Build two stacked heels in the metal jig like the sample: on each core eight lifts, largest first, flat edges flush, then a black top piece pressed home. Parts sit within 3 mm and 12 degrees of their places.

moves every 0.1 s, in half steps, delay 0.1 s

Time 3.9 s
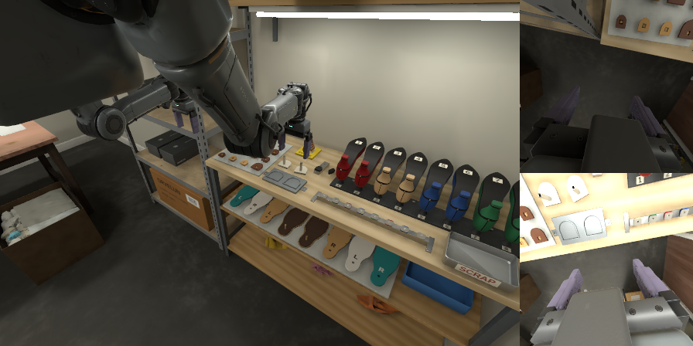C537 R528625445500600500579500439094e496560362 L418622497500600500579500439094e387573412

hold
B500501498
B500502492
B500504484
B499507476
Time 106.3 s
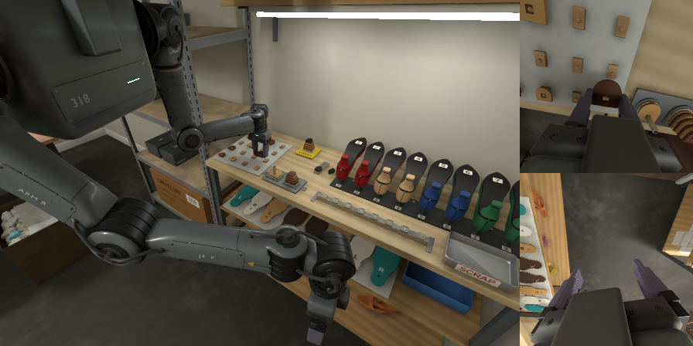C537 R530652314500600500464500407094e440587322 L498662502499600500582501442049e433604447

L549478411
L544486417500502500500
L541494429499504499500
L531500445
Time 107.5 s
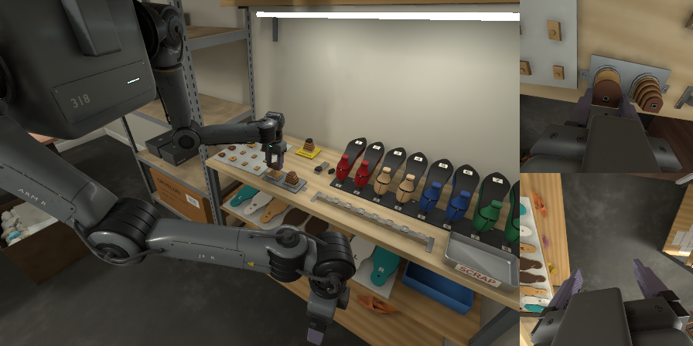C537 R530652314500600500464500407094e440587322 L512661476500600500580500440049e433604447

hold
L501520501
L501540501
L500546497
L499538499
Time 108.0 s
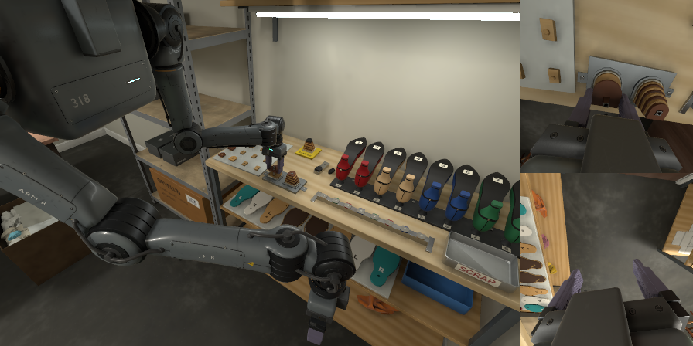C537 R530652314500600500464500407094e440587322 L512667476500600499580499440049e435604443

L499522501
hold
L500500500
hold
L500500500500500500511
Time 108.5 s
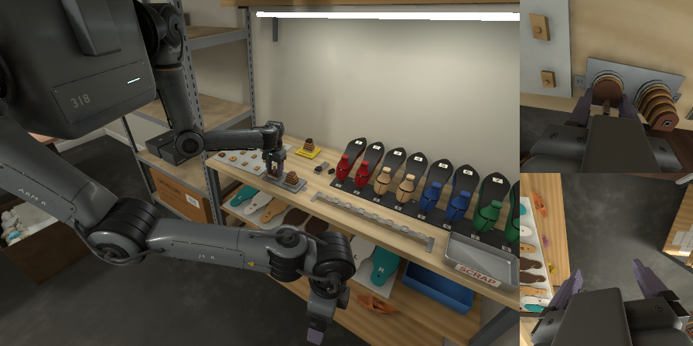C537 R530652314500600500464500407094e440587322 L512671476500600500580500440049e437604438

L500500500
hold
hold
L500498500
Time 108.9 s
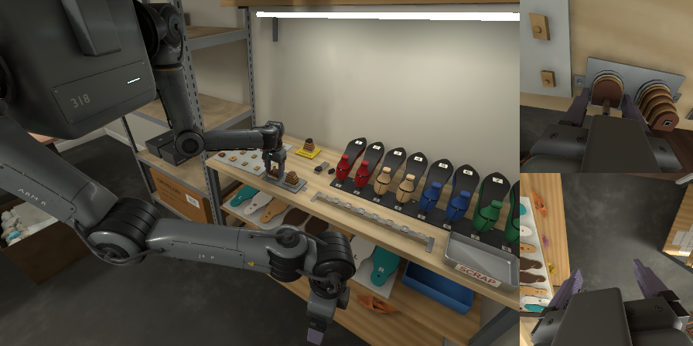C537 R530652314500600500464500407094e440587322 L512671476500600500580500440060e437604438

L500488500
L501474501
L500454503
L497440505
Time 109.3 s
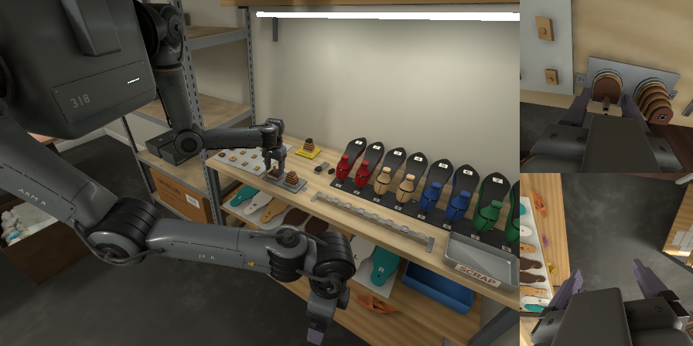C537 R530652314500600500464500407094e440587322 L512666476500600500580500440060e436604441

L489454523
L483476544499498501500
L472494568
L465502590
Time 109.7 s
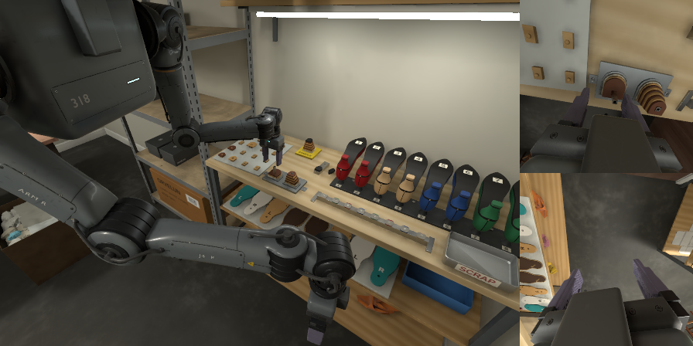C537 R530652314500600500464500407094e440587322 L509658483500600500580500440060e432603450

L461508597500498500500
L461512597
L462512596501498501500
L461512597
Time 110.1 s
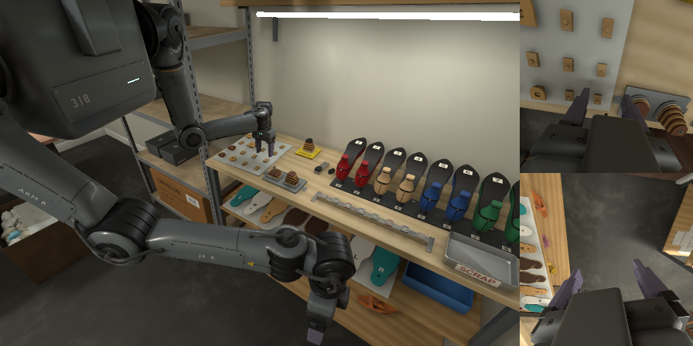C537 R530652314500600500464500407094e440587322 L500660505500600499581500441060e435604450

L462512598503498500500
L462512598
L462512598500498500500
L462510596500498500500
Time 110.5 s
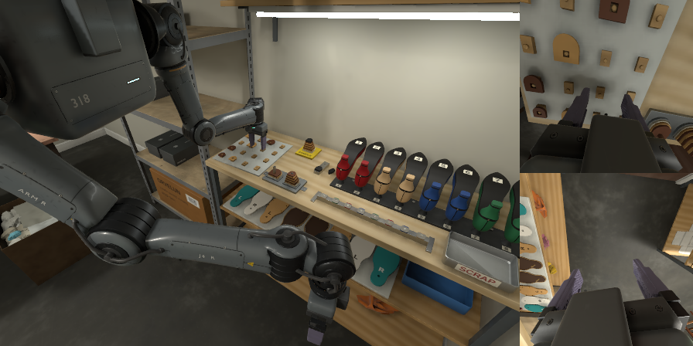C537 R530652314500600500464500407094e440587322 L492663527500600500582500442060e442602454

L464508589
L469510576503498500500
L479514554
L487516533
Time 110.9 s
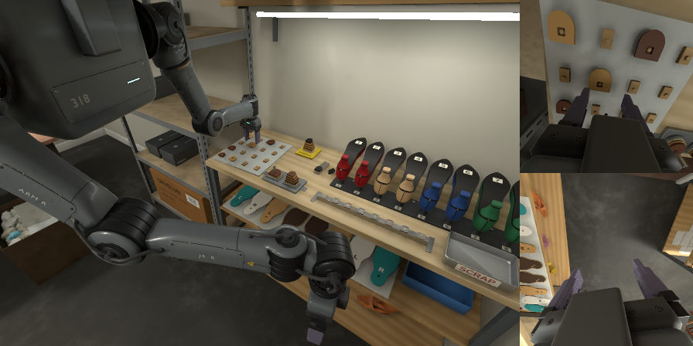C537 R530652314500600500464500407094e440587322 L485665545500600500582500443060e449599464

L495516515
L498514504
L500510500500500500500
hold
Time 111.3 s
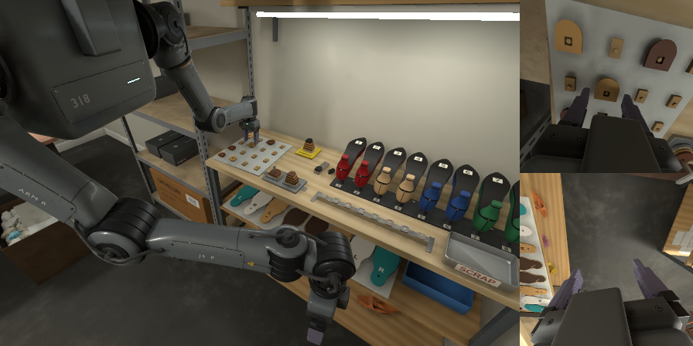C537 R530652314500600500464500407094e440587322 L483669548500600500582500443060e452598467

hold
hold
L499510499e510498502
L501518499
L501520499
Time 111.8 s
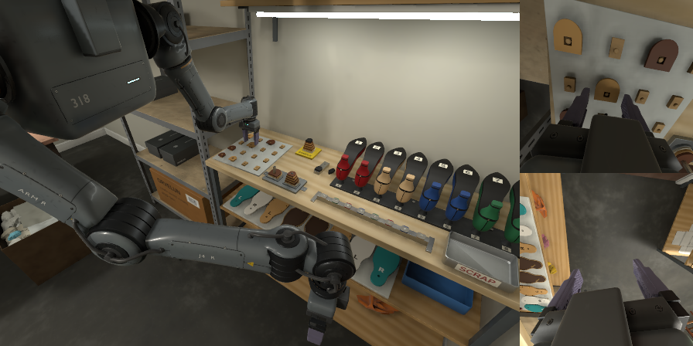C537 R530652314500600500464500407094e440587322 L483670548500600500582500443060e453598467

L500518500
L500510500
hold
L500500500
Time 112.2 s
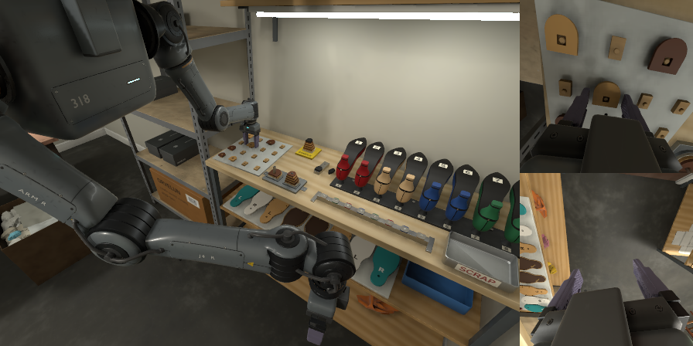C537 R530652314500600500464500407094e440587322 L483673548500600500582500443060e455597468

hold
L500500500500500500460
L500500500500500500460
L500500500500500500460
hold
L500500500500500500460
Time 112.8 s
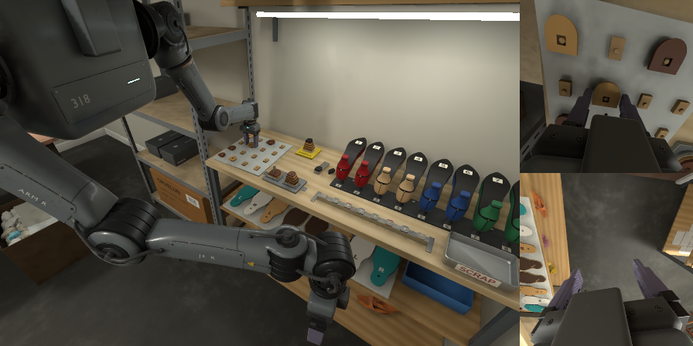C537 R530652314500600500464500407094e440587322 L483673548500600500582500443047e455597468

L500500500500500500490
L500498500500500500490
L499488501500500500490
L499478499
L506472486
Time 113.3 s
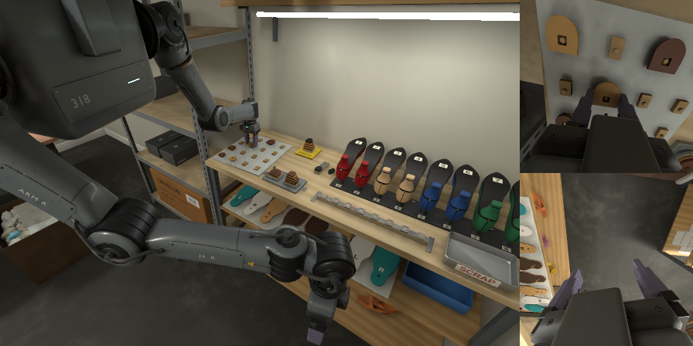C537 R530652314500600500464500407094e440587322 L483672548500600500582500443046e454597468

L515470465
L525476438
L533482414
L539486403499502501500
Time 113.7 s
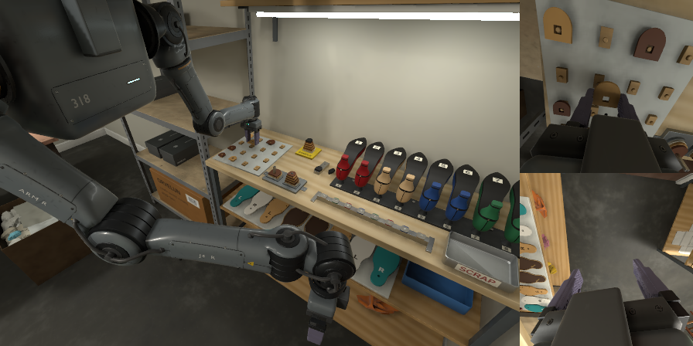C537 R530652314500600500464500407094e440587322 L486666540500600500582500443046e450600462

L541486402
L539484403500502500500
L538486402499502499500
L539486400499502499500
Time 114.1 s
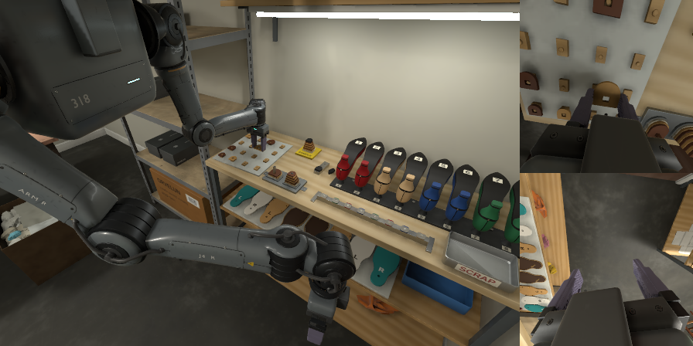C537 R530652314500600500464500407094e440587322 L495662519499600501582501442046e441603453

L541484402500502500500
L539484403499502501500
L538488404497502500500
L538492410499502499500
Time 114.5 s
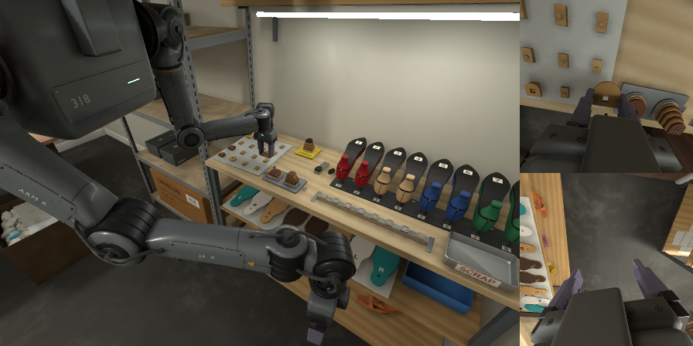C537 R530652314500600500464500407094e440587322 L504659496499600501581501441046e433604451

L533496420
L525498440500502500500
L516500461
L510506481
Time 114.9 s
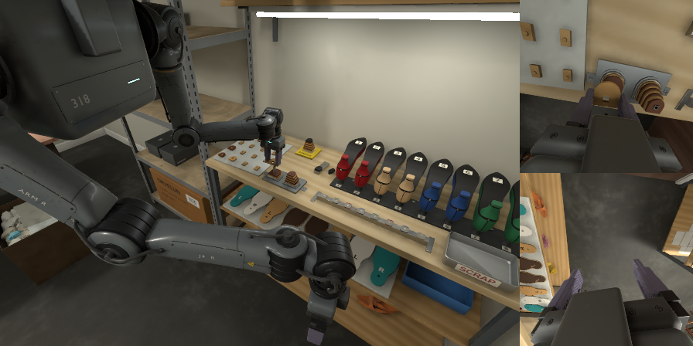C537 R530652314500600500464500407094e440587322 L511658479500600501580501440046e432603452

L503510495
L500512500
L499512501
hold
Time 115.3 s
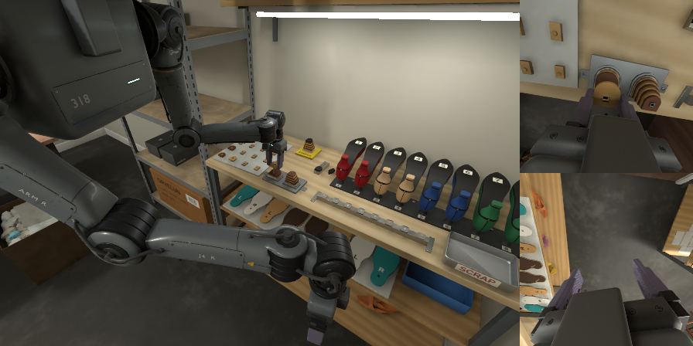C537 R530652314500600500464500407094e440587322 L512660476500600500580500440046e433604450

L500502500
hold
hold
L501518501
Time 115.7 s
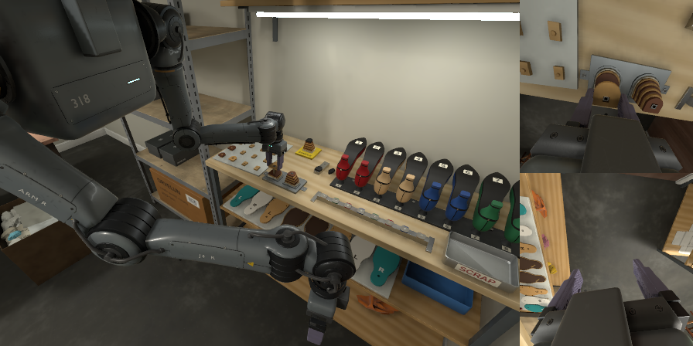C537 R530652314500600500464500407094e440587322 L512661476500600500580500440046e433604449

L501536501
L500538497
L499532499
L499518501
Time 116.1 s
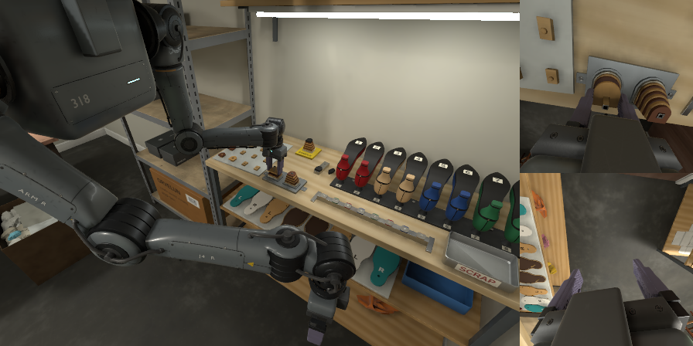C537 R530652314500600500464500407094e440587322 L512668476500600500580500440046e436604442

L500506500
hold
hold
L500502500500500500511
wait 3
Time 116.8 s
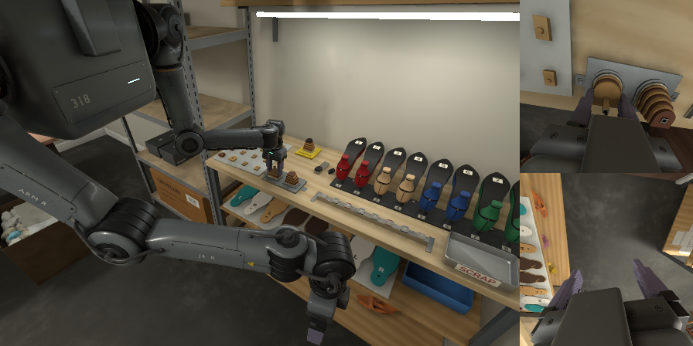C537 R530652314500600500464500407094e440587322 L512669476500600500580500440046e437604440

hold
hold
L500496500
L500486500
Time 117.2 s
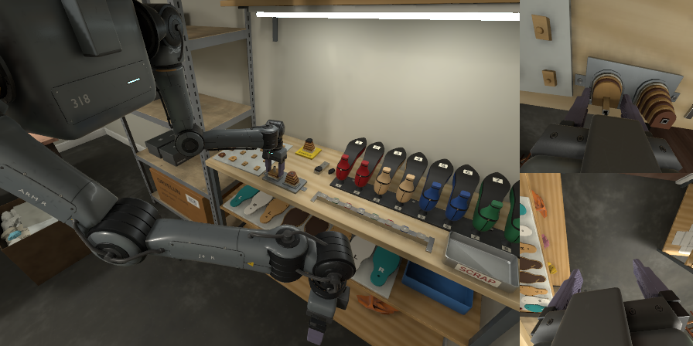C537 R530652314500600500464500407094e440587322 L512669476500600500580500440057e437604440

L501476501
L501458504
L500446508
L498458531e499494550
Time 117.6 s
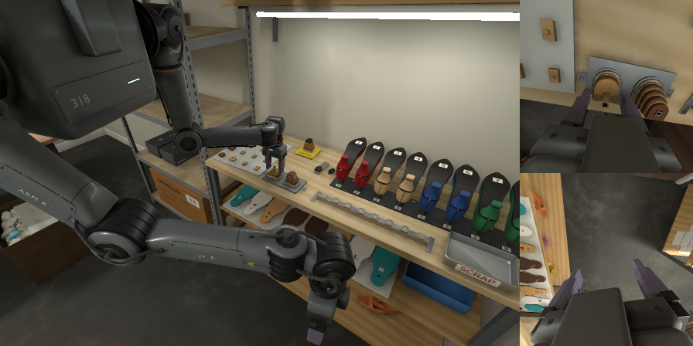C537 R530652314500600500464500407094e440587322 L512664476500600500580500440057e434604446

L498480555e516496526
L498496579499498501500
L498504596
L497508605500498500500
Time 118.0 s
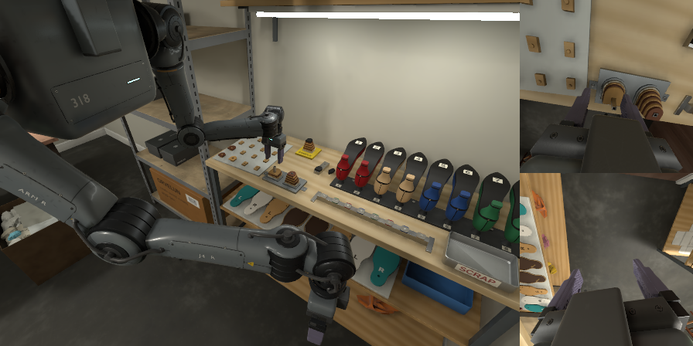C537 R530652314500600500464500407094e440587322 L512658488499600500580500440057e437603453

L497510605
L496512603501498499500
L497512605
L499512603501498501500
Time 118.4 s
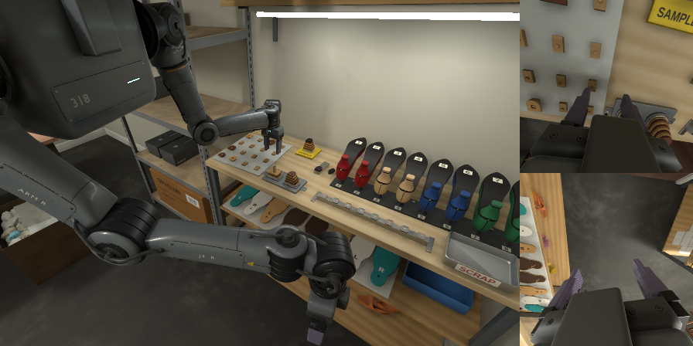C537 R530652314500600500464500407094e440587322 L511660511500600499581500441057e448602455

L497510605
L497510605501498499500
L497512602
L498510596503498500500
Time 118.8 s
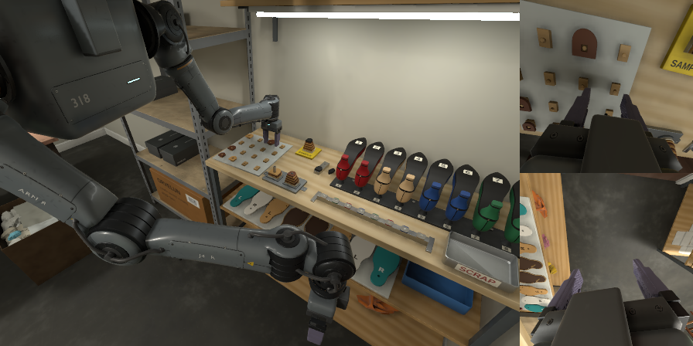C537 R530652314500600500464500407094e440587322 L510663534500600499582500442057e460596465

L498508585
L498512558500498500500
L498516534
L501518516
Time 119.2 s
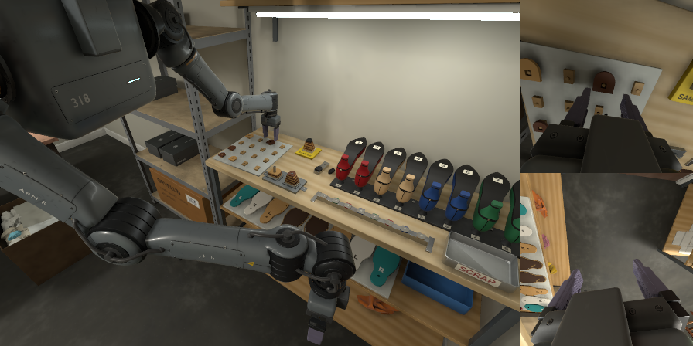C537 R530652314500600500464500407094e440587322 L510666552500600499583500444057e468587478

L500516506
hold
L500502500
hold
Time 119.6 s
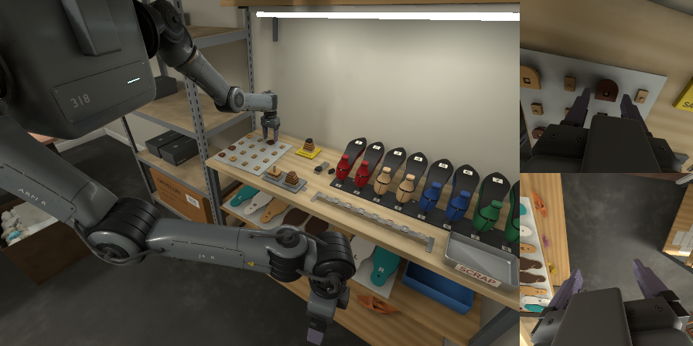C537 R530652314500600500464500407094e440587322 L510669554500600499583500444057e470585481

hold
L500510500
L500520500501498499500
L500520500
L500518500
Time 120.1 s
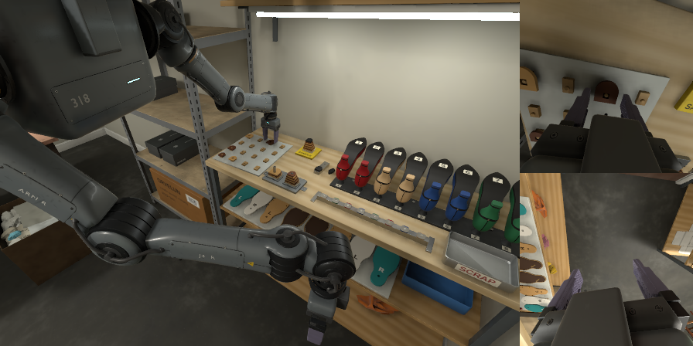C537 R530652314500600500464500407094e440587322 L510671554500600500583500444057e470584482

hold
L500502500
hold
hold
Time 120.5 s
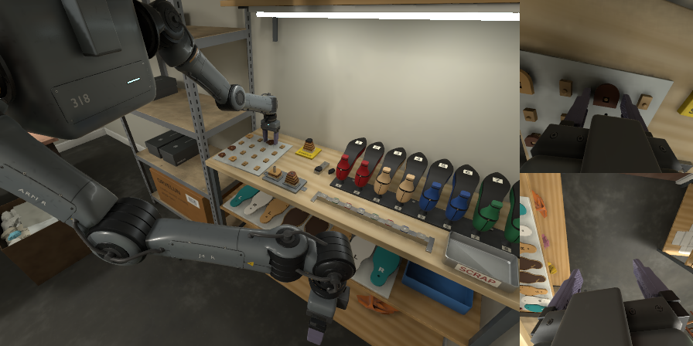C537 R530652314500600500464500407094e440587322 L510673554500600500583500444057e470584482

L500500500500500500460
L501500501500500500460
L500500500500500500460
hold
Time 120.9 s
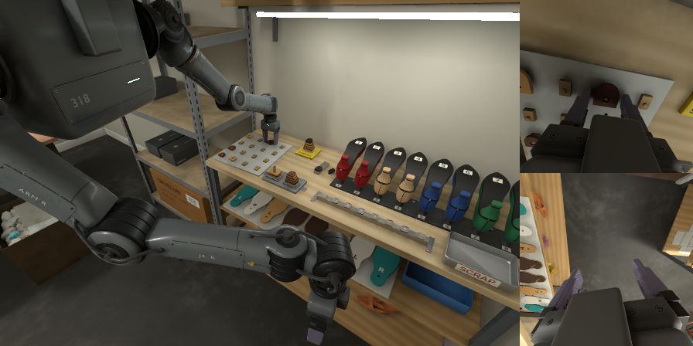C537 R530652314500600500464500407094e440587322 L510674554500600500583500444057e470584482

L500500500500500500460
L500500500500500500490
L500498500500500500490
L499488501500500500490
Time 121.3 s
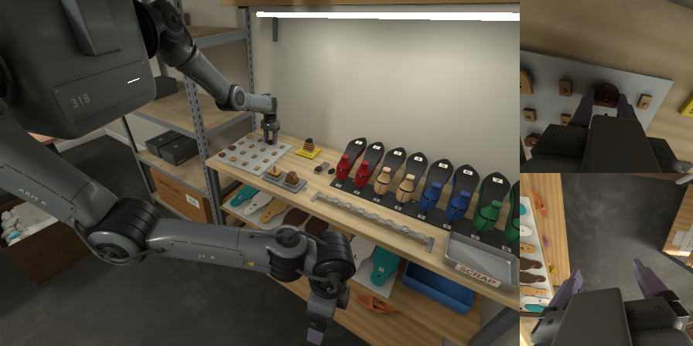C537 R530652314500600500464500407094e440587322 L510673554500600500583500444043e470584482

L499478499
L501472483
L502470463
L501476432
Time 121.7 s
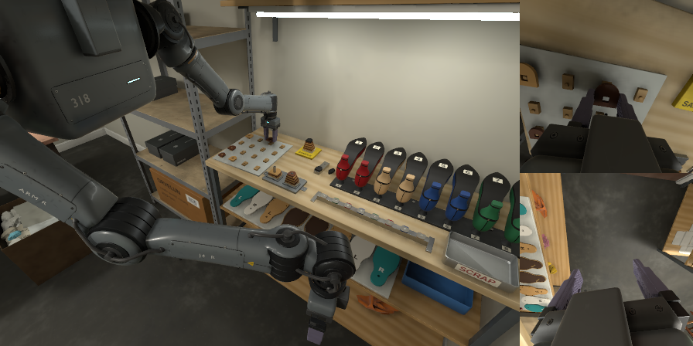C537 R530652314500600500464500407094e440587322 L510668552501600500583500444043e469586479

L502484407499502501500
L502488391499504501500
L502486391
L502486391499502501500
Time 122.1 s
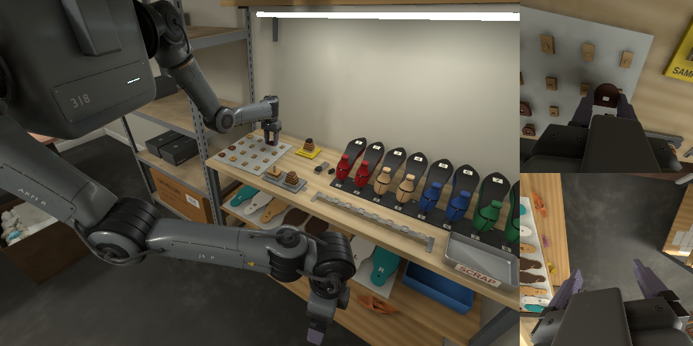C537 R530652314500600500464500407094e440587322 L511664531500600501582500443043e460596464

L503486393499502501500
L505486391500502500500
L502486391500504500500
L502486391e449508492
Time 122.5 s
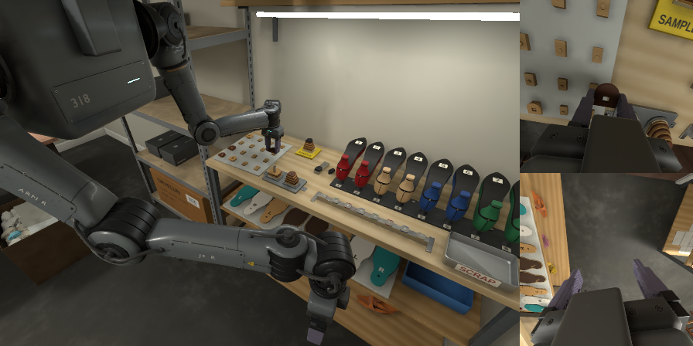C537 R530652314500600500464500407094e440587322 L511660507500600501581500442043e447602454

L502488394497502500500
L504492402
L502498412499502501500
L502500434
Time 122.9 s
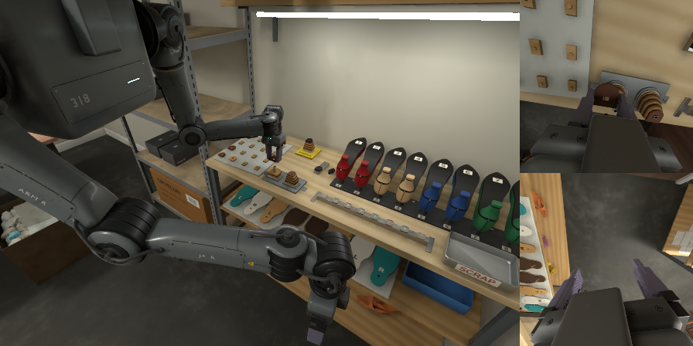C537 R530652314500600500464500407094e440586322 L512658484500600500580500440043e436603453

L501502453
L500506479
L500510494
L500512500
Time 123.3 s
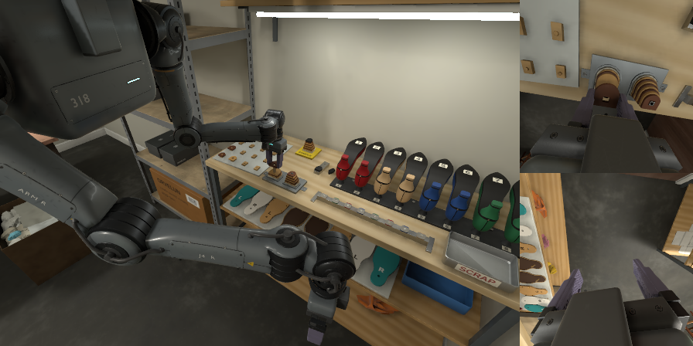C537 R530652314500600500464500407094e440587322 L512659476500600500580500440043e433603452

L500512500
hold
hold
hold
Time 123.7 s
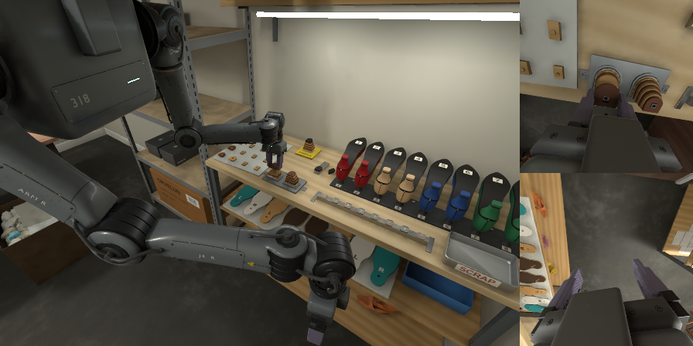C537 R530652314500600500464500407094e440587322 L512661476500600500580500440043e434603449

hold
L501516501
L501530501
L500530497
L500526500
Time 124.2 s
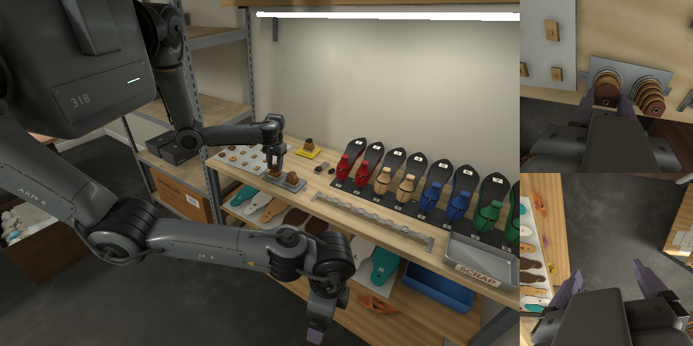C537 R530652314500600500464500407094e440587322 L512664476500600500580500440043e436604445

L499516501
hold
hold
hold
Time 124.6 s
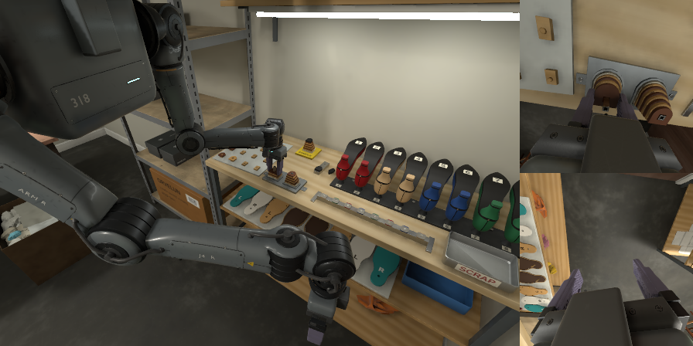C537 R530652314500600500464500407094e440587322 L512668476500600500580500440043e437604441

L500500500500500500511
hold
hold
hold
hold
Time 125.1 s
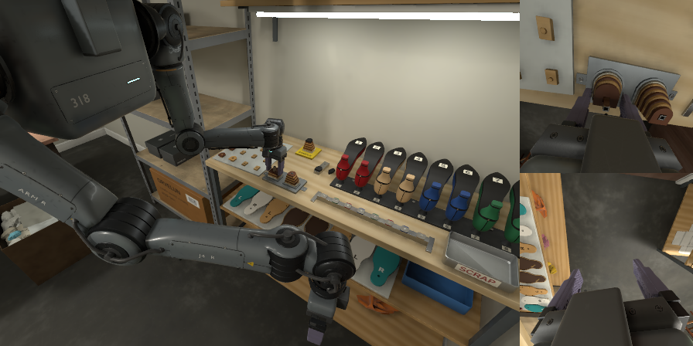C537 R530652314500600500464500407094e440587322 L512668476500600500580500440054e437604441

hold
L500494500
L500482500
L500468503
L497454508
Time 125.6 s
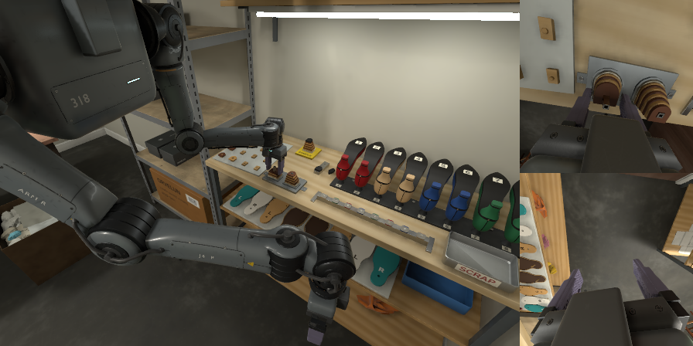C537 R530652314500600500464500407094e440587322 L512666476500600500580500440054e436604443

L491458526
L483478550
L476494572
L470504589
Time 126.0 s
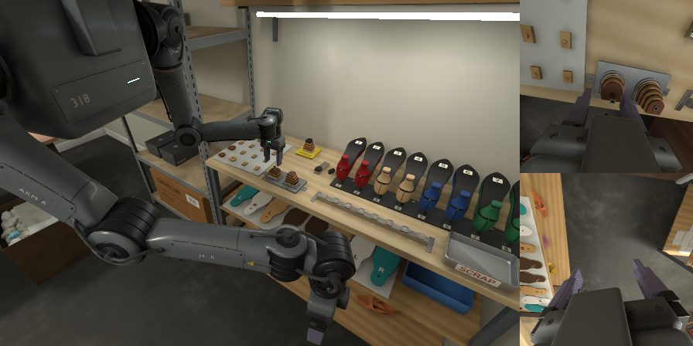C537 R530652314500600500464500407094e440587322 L510658482500600500580500440054e433603452

L468506599500498500500
L468508599
L468508599
L468508599501498501500
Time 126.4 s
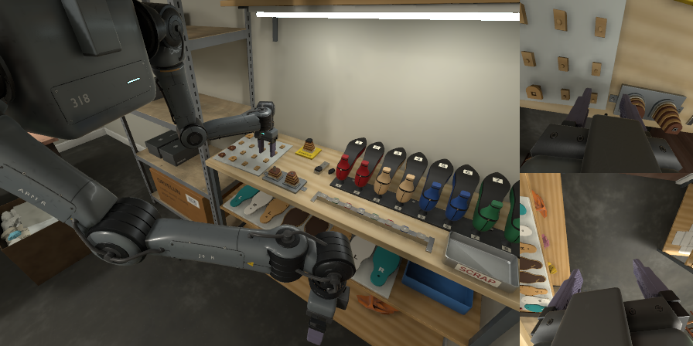C537 R530652314500600500464500407094e440587322 L503659503500600500580500441054e437603452

L466508600
L467508602
L468508599501498499500
L468508599
